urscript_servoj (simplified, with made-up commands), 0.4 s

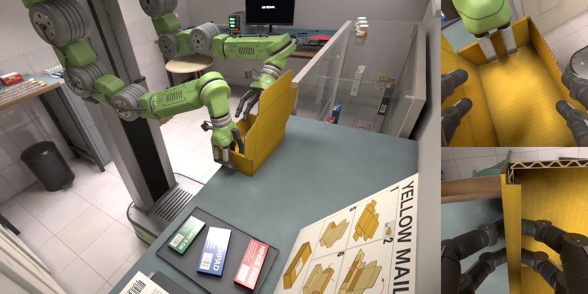R joints -12 0 52 57 43 -125 -31, 565 -99 27, 15 3 -99, 6 100 3, 3, tips 19 -11 144, 18 8 142, -18 8 143, -18 -11 144. L joints 1 12 75 6 86 -124 16, 564 33 118, -11 -67 -73, -87 43 -26, 100, tips 18 58 146, 18 -58 147, -18 -57 147, -18 57 147. Torso joints 729. Base. Camera 895 -583 544, -48 63 -61, 83 54 -10
right: servoj([-0.2046, 0.0057, 0.9009, 0.9954, 0.7590, -2.1803, -0.5367])
right: rq_move(248)
right: set_thumb([0.019, -0.011, 0.144])
right: set_index([0.018, 0.008, 0.142])
right: set_middle([-0.018, 0.008, 0.143])
right: set_ring([-0.018, -0.011, 0.144])
left: servoj([0.0089, 0.2123, 1.3145, 0.1094, 1.5007, -2.1603, 0.2818])
left: rq_move(54)
left: set_thumb([0.018, 0.058, 0.146])
left: set_index([0.018, -0.058, 0.147])
left: set_middle([-0.018, -0.057, 0.147])
left: set_ring([-0.018, 0.057, 0.147])
set_torso([0.729])
set_base([0.000, 0.000, 0.0000])

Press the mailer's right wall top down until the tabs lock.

right: servoj([-0.2030, 0.0121, 0.8870, 0.9911, 0.7528, -2.1641, -0.5460])
right: rq_move(255)
right: set_thumb([0.019, 0.008, 0.134])
right: set_index([0.018, -0.014, 0.131])
right: set_middle([-0.018, -0.018, 0.128])
right: set_ring([-0.018, 0.018, 0.128])
left: servoj([0.0033, 0.2191, 1.1393, 0.0485, 1.8074, -1.9580, 0.2364])
left: rq_move(53)
left: set_index([0.018, -0.059, 0.146])
left: set_middle([-0.018, -0.058, 0.147])
left: set_ring([-0.018, 0.058, 0.147])
set_base([0.000, 0.000, 0.0001])
